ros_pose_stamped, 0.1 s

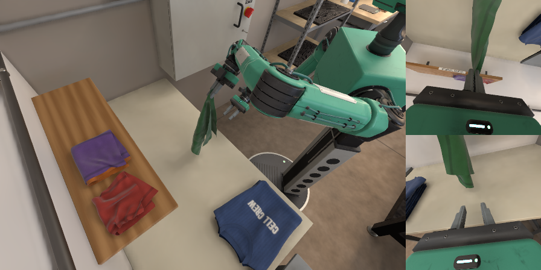R 513 -26 936, 57 68 -46, 77 -64 1, 36. L 613 132 1216, 46 54 -71, -77 64 0, 2. Base. Camera 553 746 1776, 7 -58 -81, -98 -20 5
right_pose: {position: {x: 0.5131, y: -0.0263, z: 0.9365}, orientation: {x: -0.773, y: -0.365, z: -0.471, w: 0.219}}
right_gripper: {position: 0.0356}
left_pose: {position: {x: 0.6132, y: 0.1321, z: 1.2165}, orientation: {x: -0.392, y: 0.836, z: 0.162, w: 0.348}}
left_gripper: {position: 0.0020}
base: {forward: 0.0000, left: 0.0000, turn_left: 0.000}

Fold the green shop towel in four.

right_pose: {position: {x: 0.5132, y: -0.0263, z: 0.9365}, orientation: {x: -0.773, y: -0.365, z: -0.471, w: 0.219}}
left_pose: {position: {x: 0.6131, y: 0.1320, z: 1.2166}, orientation: {x: -0.392, y: 0.836, z: 0.162, w: 0.348}}
left_gripper: {position: 0.0000}
